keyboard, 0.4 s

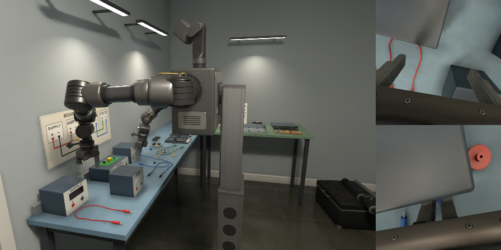R -375 589 1589, -26 96 6, 21 0 98, 11. L -495 468 1040, 0 100 0, 24 0 97, 110. Base. Camera 630, 0 22 97, 100 1 0

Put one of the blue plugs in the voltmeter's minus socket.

R> d8 f1 z19 B 0 0 0.1
